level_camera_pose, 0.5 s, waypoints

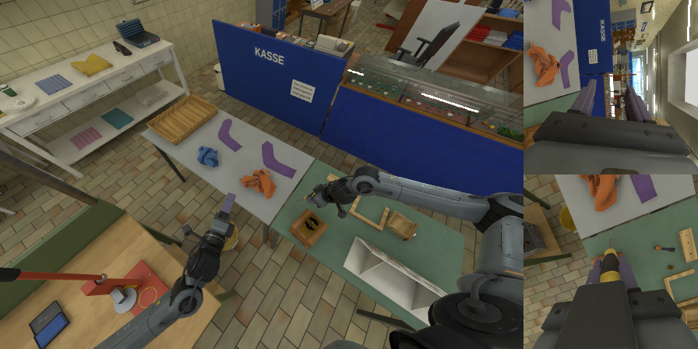R 226 720 324, -24 92 31, 72 -5 69, 30. L -113 564 240, 21 15 97, 33 -94 7, 51. Base. Camera 1057, 0 85 53, 100 0 0
R557680331476592531572495569030 L472641310521515597533406507051 B500500500

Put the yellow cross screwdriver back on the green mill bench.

R523661331434549556563497577000 L471640311520513597533406506052
